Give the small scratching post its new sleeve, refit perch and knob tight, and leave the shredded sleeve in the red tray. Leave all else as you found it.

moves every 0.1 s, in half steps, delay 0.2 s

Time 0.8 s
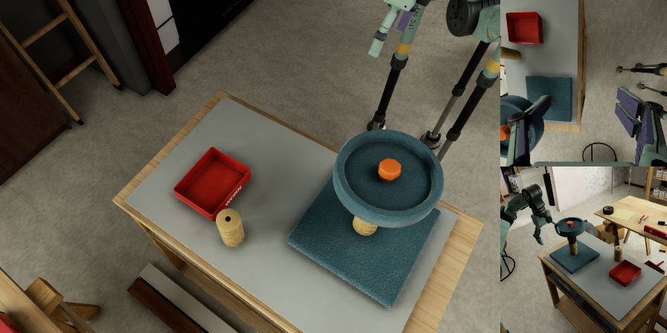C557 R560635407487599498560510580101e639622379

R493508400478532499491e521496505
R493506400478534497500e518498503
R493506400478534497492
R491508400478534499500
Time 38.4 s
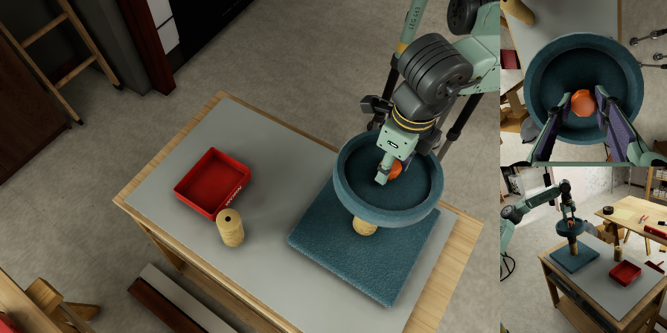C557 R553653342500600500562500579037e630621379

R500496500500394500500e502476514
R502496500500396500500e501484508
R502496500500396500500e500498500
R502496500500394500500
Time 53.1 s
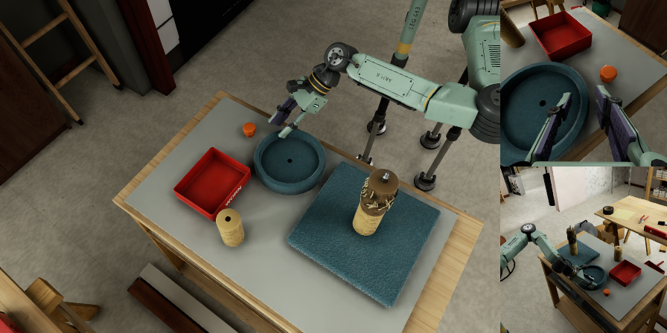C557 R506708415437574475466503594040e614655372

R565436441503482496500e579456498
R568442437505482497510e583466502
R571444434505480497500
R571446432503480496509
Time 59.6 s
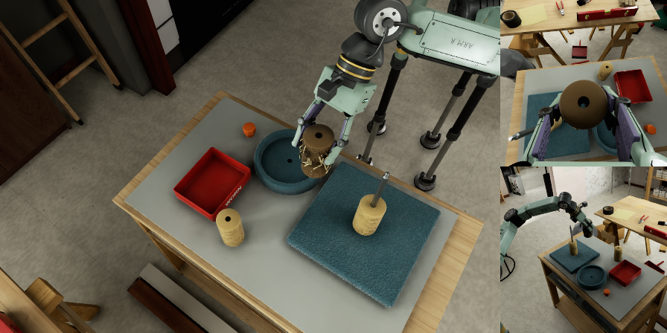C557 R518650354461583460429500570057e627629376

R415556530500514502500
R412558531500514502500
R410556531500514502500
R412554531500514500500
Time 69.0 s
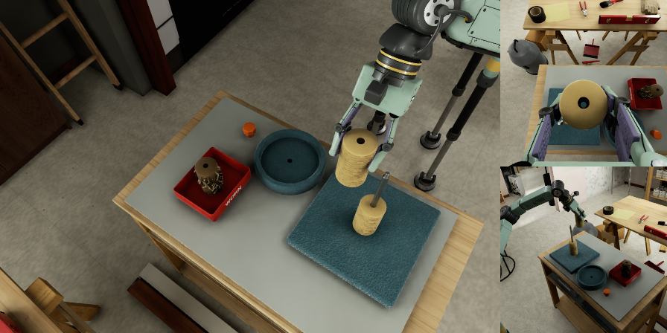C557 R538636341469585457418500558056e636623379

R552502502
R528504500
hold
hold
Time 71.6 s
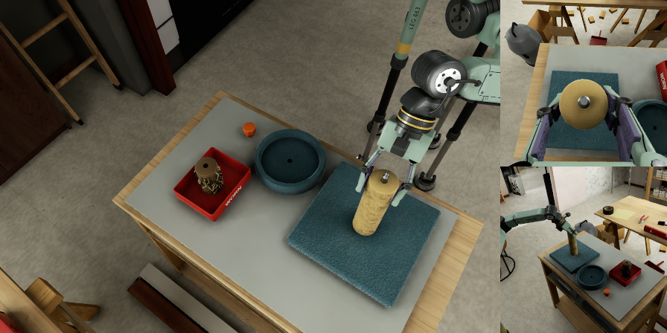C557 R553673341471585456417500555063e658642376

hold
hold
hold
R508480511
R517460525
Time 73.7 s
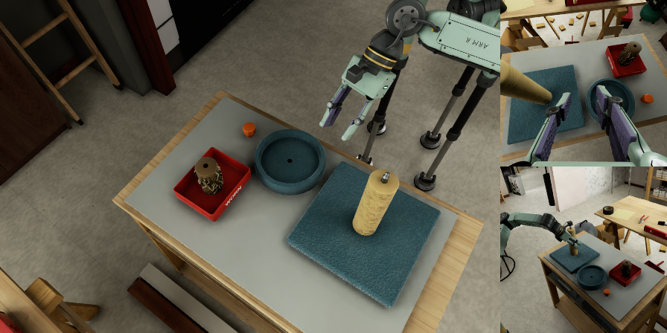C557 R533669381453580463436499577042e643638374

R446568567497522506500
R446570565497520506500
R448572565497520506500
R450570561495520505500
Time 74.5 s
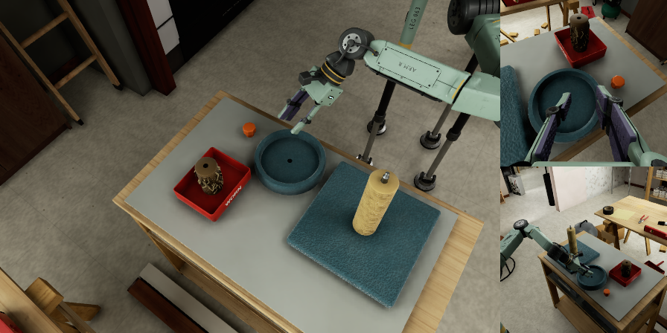C557 R511697408439575474460499592042e622651371

R487518516500506502500
hold
hold
hold
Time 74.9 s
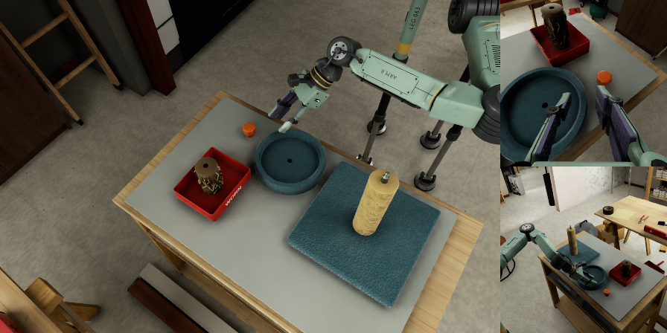C557 R506705415435573478468500595042e615656372

hold
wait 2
R496516499
R494532499
R492542499
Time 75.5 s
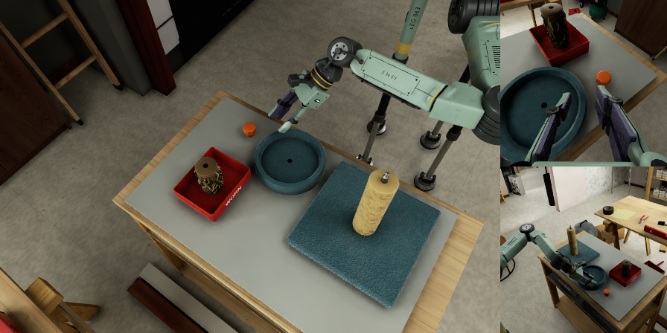C557 R505706415435573478468500595042e615657372

R494544499
R494538499
R496532499
R498518500
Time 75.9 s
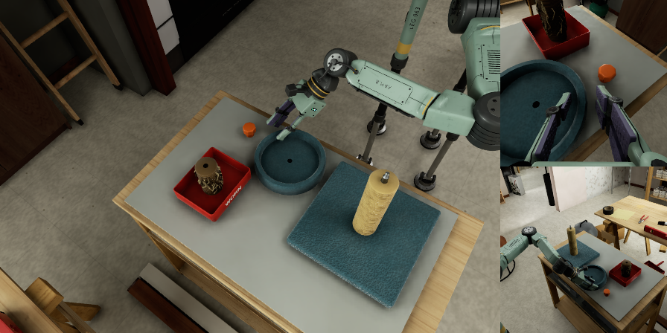C557 R504715415435573478468500595042e614663372

hold
hold
R500500500500500500460
R500500500500500500460
R500500500500500500460
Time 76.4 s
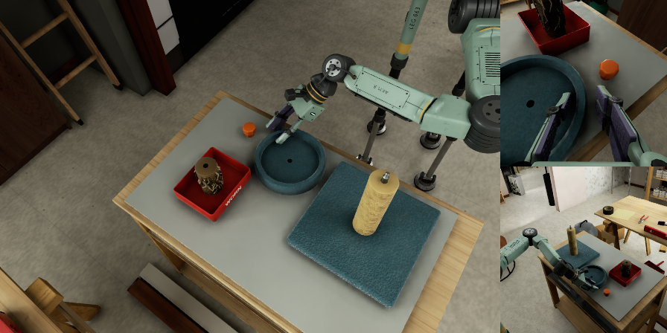C557 R504717415435573478468500595042e614664372

R500500500500500500463
hold
R500500500
hold
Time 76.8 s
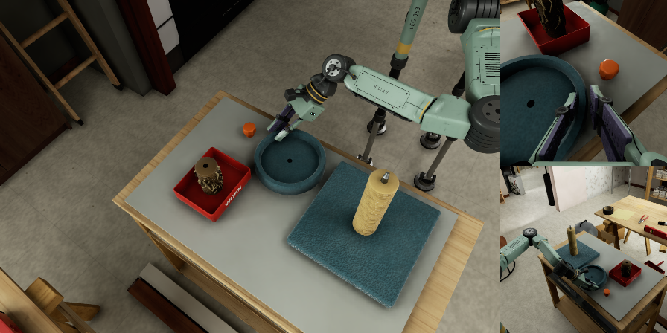C557 R504717415435573478468500595017e614664372

hold
hold
hold
R500474500498500500500e496474499
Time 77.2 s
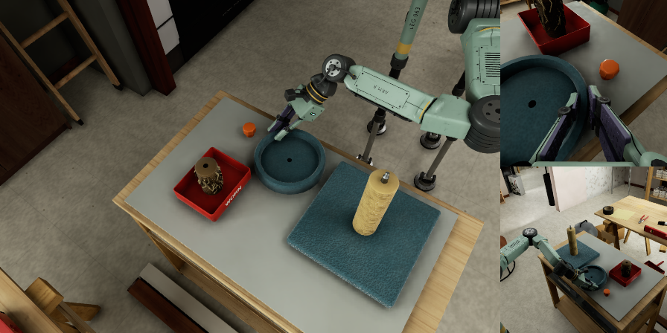C557 R504717415435573478468500595016e614664372

R500446500
R503414492496498497500
R511396483494496497500
R518388474494492497500
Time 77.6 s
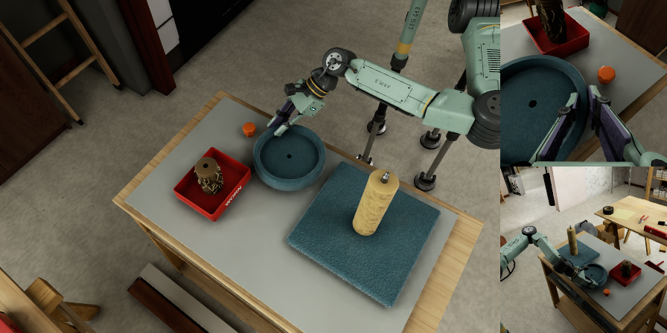C557 R504710415436573478468500595016e614660372

R521392467494490499500
R524396459496488499500
R527398453496486499500
R529396454496484499500
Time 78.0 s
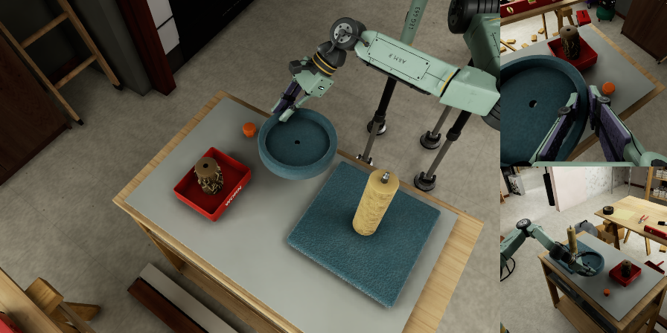C557 R507688409438574473462502592016e618647372

R529400454498484500500
R529404452498484500500
R532402448496484499500
R534402446496484499500
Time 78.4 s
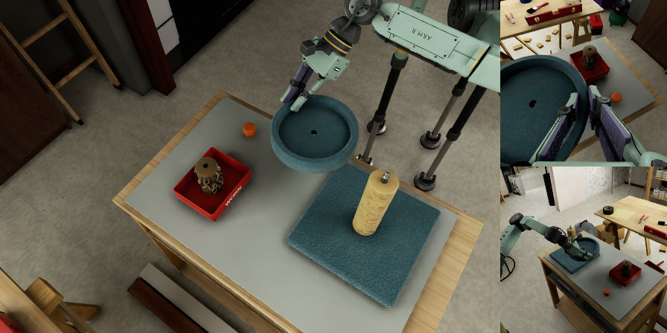C557 R514667399442574466451502587016e625637374

R537410445496484499500
R537422439496486499500
R540438435498486500500
R544466434498486500500
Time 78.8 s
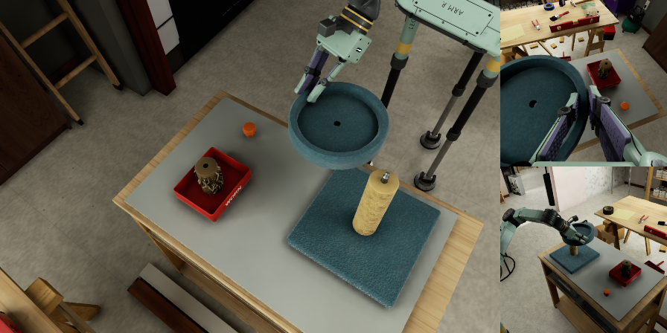C557 R521647387447574459441502581016e632628376

R547490430496488499500
R552504421
R552508419498496498500
R542508433498496498500
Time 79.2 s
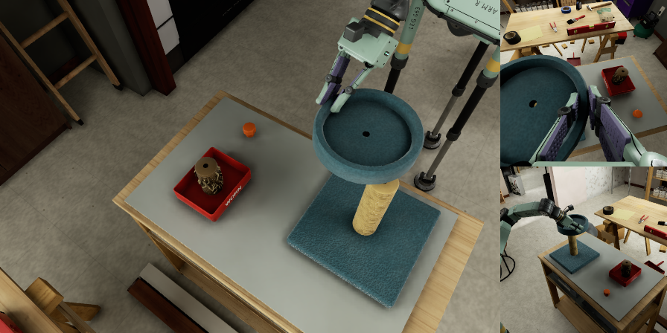C557 R531641372450574455434502575016e641627377

R529506454
R515502478
hold
hold
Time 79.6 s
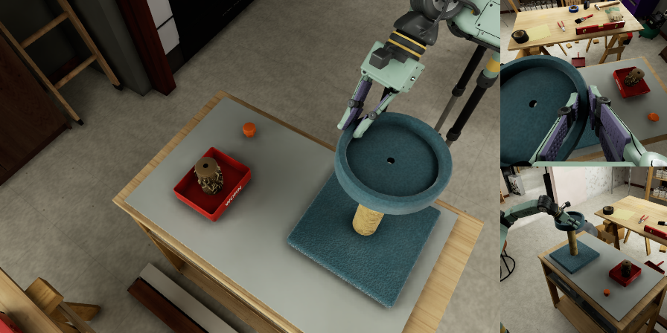C557 R539643359451574454433502574016e651633376

hold
hold
R500498502496500497500
hold
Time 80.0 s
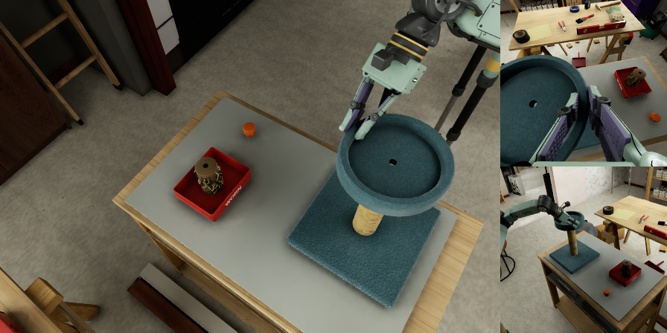C557 R539643359451574454433502574016e651633376

hold
hold
R502508500498500500500
R502516500498500502500
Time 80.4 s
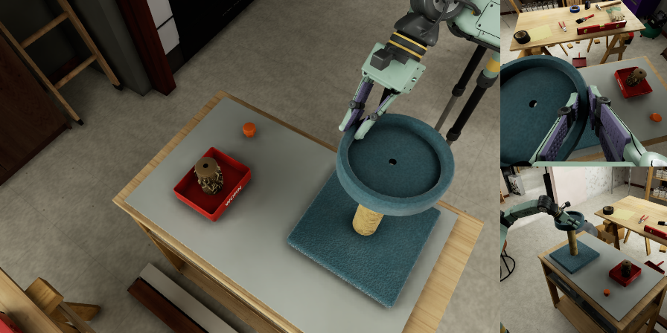C557 R539643359452574453433503574016e651633376

R500524498
R500528500
R502530500
R502528500
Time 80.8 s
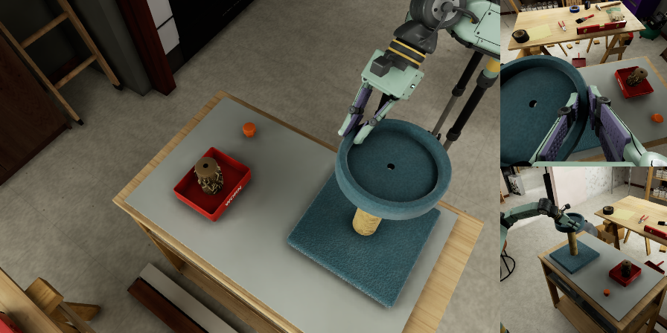C557 R539648359450573453433502574016e653636376

R502526500
R500526502500500500524
R500516500
hold
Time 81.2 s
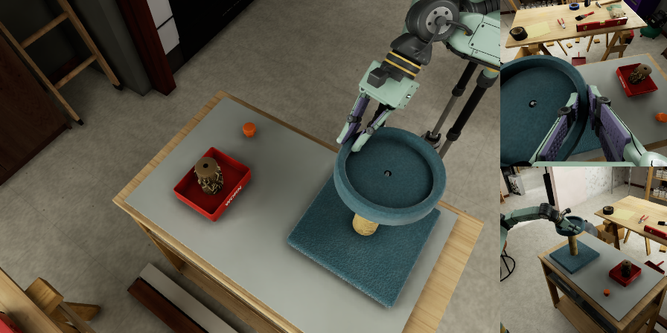C557 R539654359450573453433502574016e654638375

hold
hold
hold
hold
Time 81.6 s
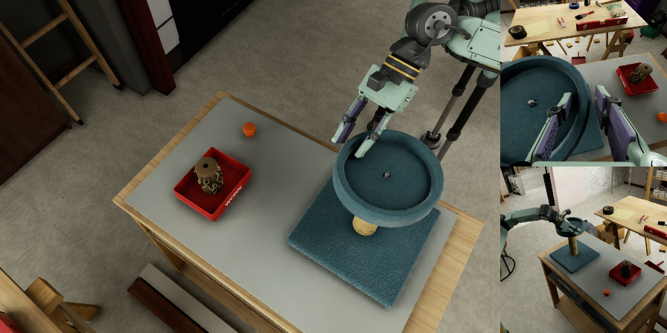C557 R539655359450573453433502574040e654639375

hold
R500478500
R500458502
R495456507502500498503
R486470514505498497509
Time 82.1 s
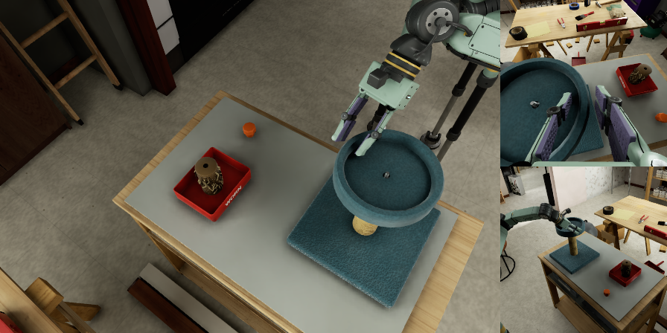C557 R539650359450573453433502574040e653637376

R467486531507494495500
R450502553511492492515
R440518566514492490500e411474499
R437528570516490488510
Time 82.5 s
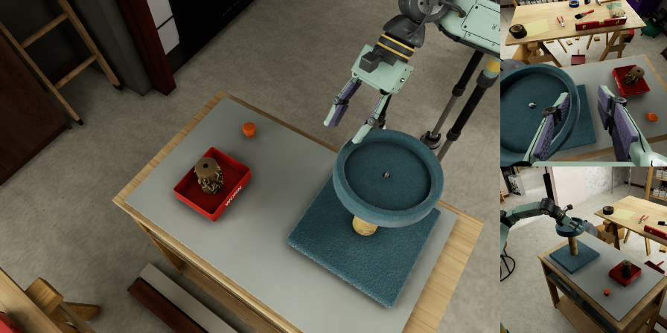C557 R532647366455578456431501572052e643630376

R437544570518488489500
R437554568518488489500
R440564564518490489500
R442570562518490487500
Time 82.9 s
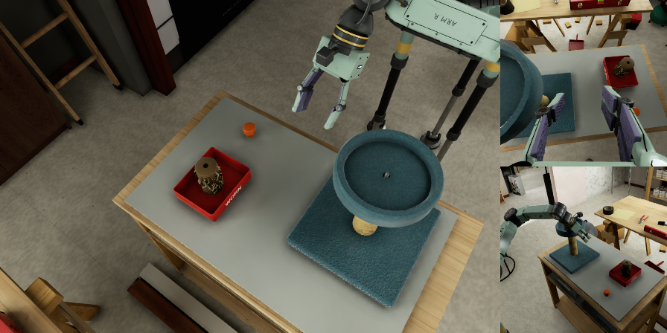C557 R521654379464585462426499567062e628627377

R447572559518488489500
R446574561518488489500
R447576557518490489500
R447578557520490489500
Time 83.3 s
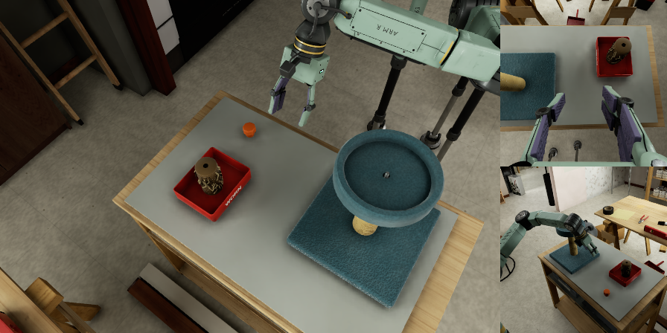C557 R508669392476592471420498560062e609629379

R449578555518490489500
R451578555518490489500e430550524
R451580555518490489500e429554528
R450580553518490489500
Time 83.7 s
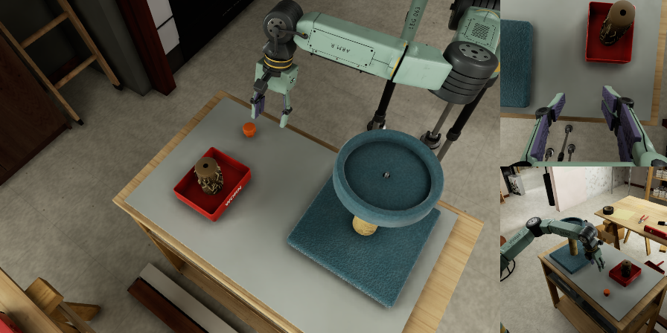C557 R497686405487598482415498553062e592637384

R452574553516490490500
R456570550515490492500
R464556539513492494500
R474540526509494495500
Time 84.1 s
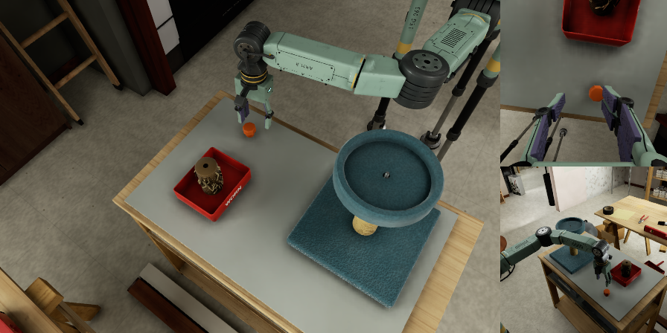C557 R487703416497600494411500546062e576648391

R488518512
R497504504
hold
hold
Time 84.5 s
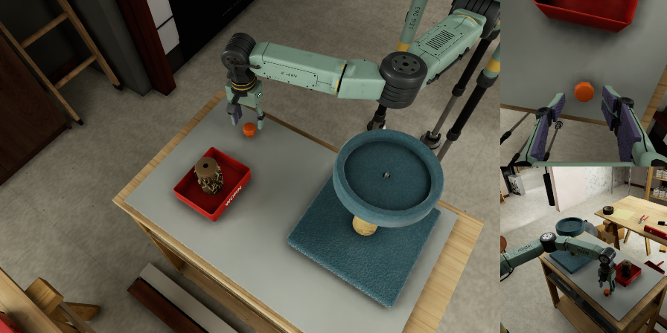C557 R482710421500600500410501543062e569654397

R500500500
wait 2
R500514500500500500496
R500530500502500500492
R500540500
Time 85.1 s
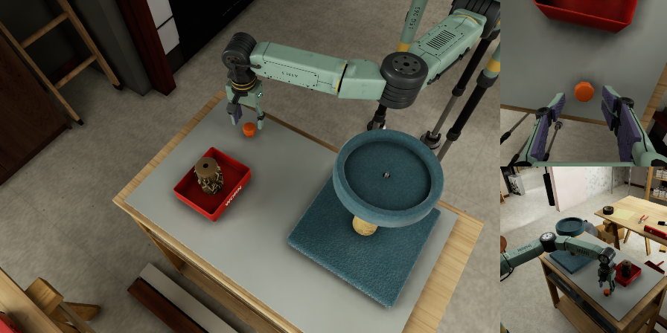C557 R482710421500600500410500543062e569654397

R500542500500500500497
R500536502
R500528502
R500516500
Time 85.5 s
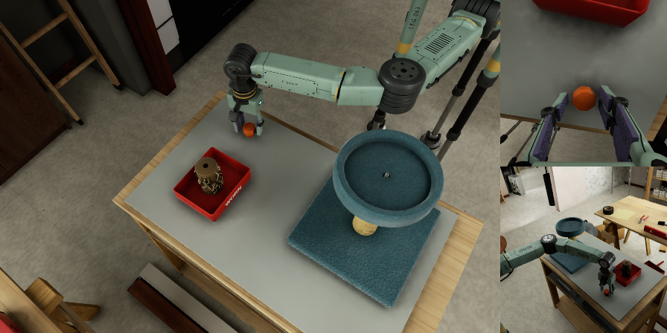C557 R482719421500600500410500543052e569657396

hold
hold
R500500500500500500460
R500500500500500500460
R500500500500500500460
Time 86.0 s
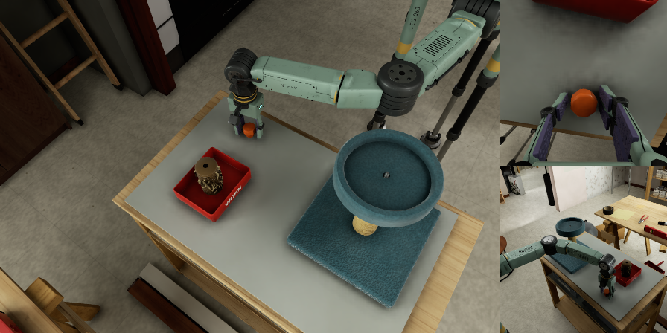C557 R482722422500600500410500543052e569659396

R500500500500500500460
R500500500500500500460
hold
hold
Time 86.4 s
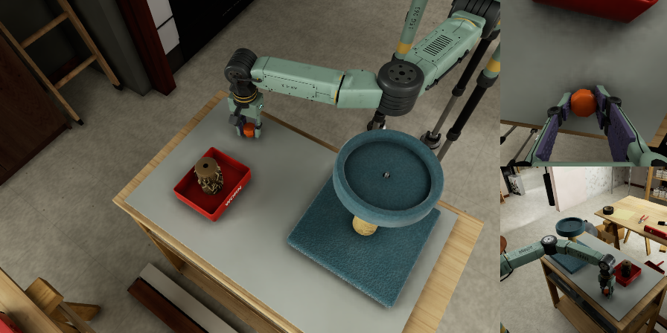C557 R482722422500600500410500543038e569659396

hold
hold
hold
R500474500
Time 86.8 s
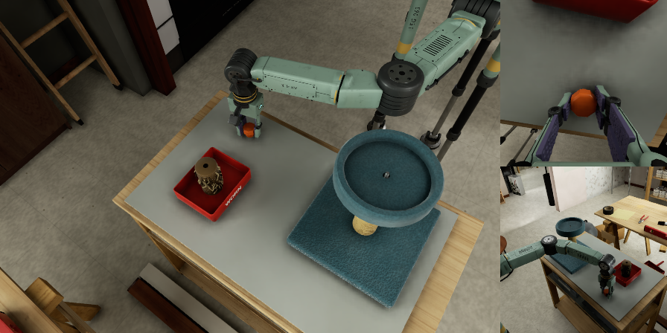C557 R482722422500600500410500543037e569659396

R503446496
R512420486500492500500
R524410471500484500500
R536406459500478498500
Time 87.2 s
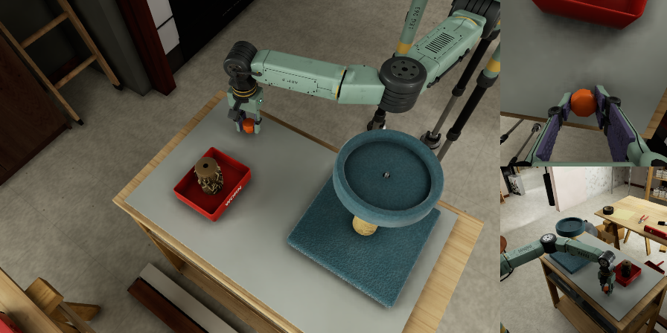C557 R483714421500600500409500542037e569656396

R546410452500474498500
R548416447500472498500
R551418441500470500500
R553420441500468500500e550466475
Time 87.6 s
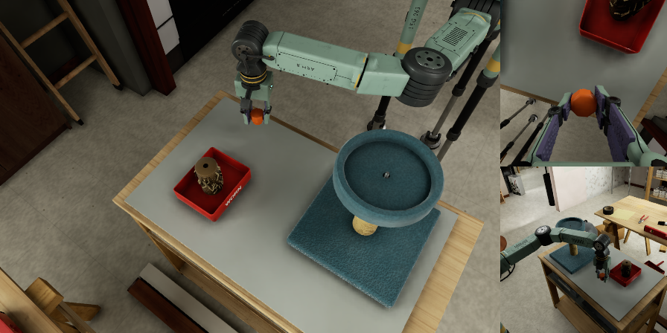C557 R491694412500600500403500526037e577646391

R553418441500468498500
R551420441500468498500
R551420443500468498500
R553422441500470498500
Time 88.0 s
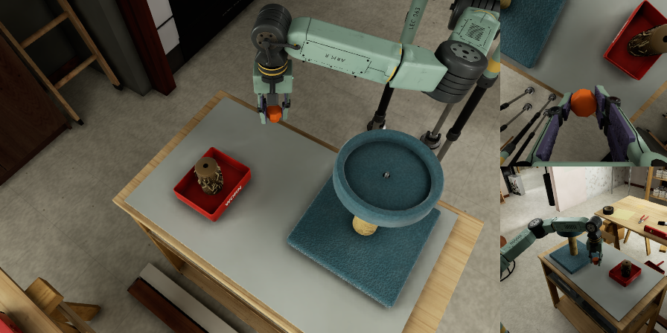C557 R502676399500600500400500503037e588638386

R554424439500470500500
R556428436500468500500
R558432436500466500500
R561438432500466498500
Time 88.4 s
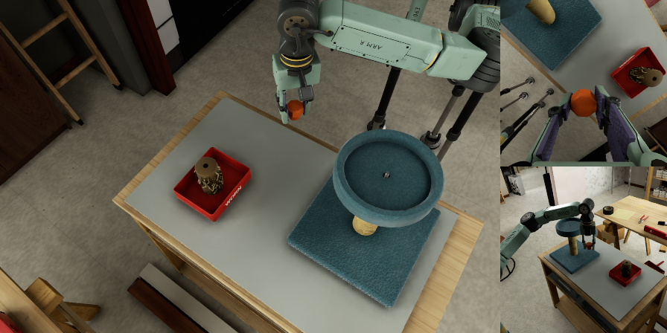C557 R514660386500600500402500479037e598629384

R563444429500468498500
R568456423500468500500
R570472423498468500500
R573488420498468498500e550498489
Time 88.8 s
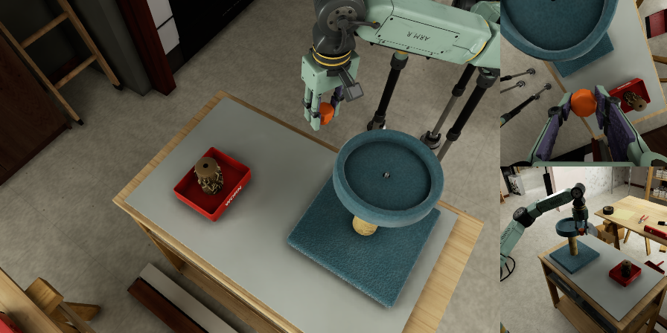C557 R529646368500600501412500453037e611621383

R575502416500468498500e549508485
R575512418500468500500
R568516425500470500500
R554516439498476500500
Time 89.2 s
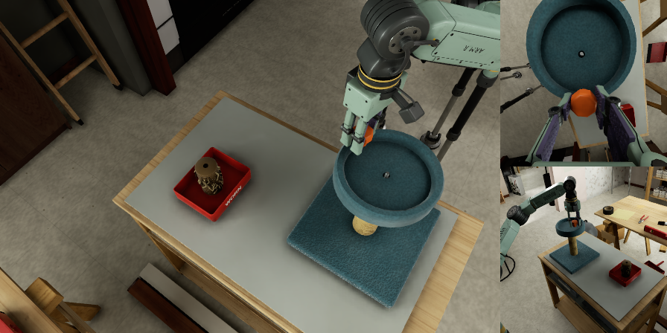C557 R543645353500600501424501435037e619621380

R536514459498484500500
R517508480
R505502495500498498500
hold
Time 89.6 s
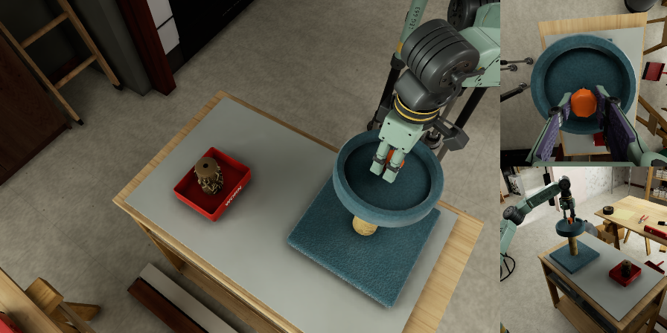C557 R553648341500600500435500424037e627623379

R498500502500500500500
hold
R500500500
hold
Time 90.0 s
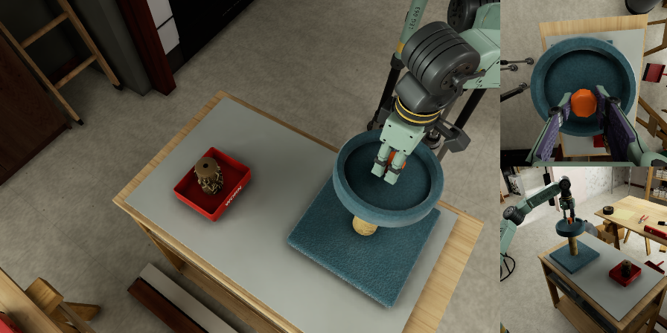C557 R553648341500600500435500424037e627623379

hold
R500510502
R499518504
R500520502
R500516500
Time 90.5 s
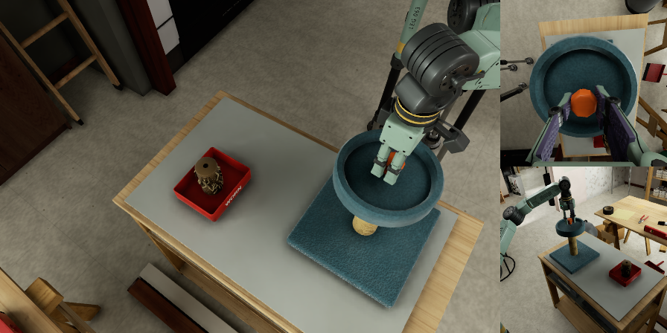C557 R553649342500600500435500424037e627623378

R500516500
R500514500
R500508500
hold
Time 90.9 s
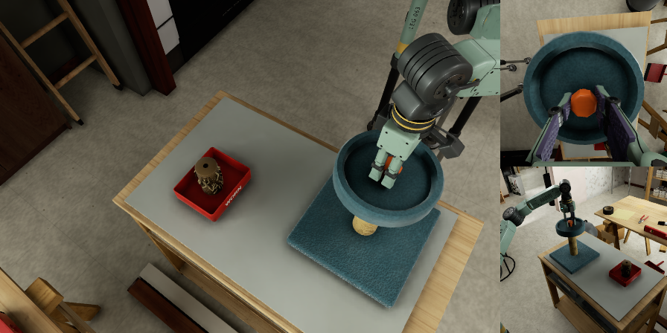C557 R553653342500600500435500424037e629626377

hold
R500504500500542500500
R500504500500586500500
R500504500500604500500
R500504500500606500500
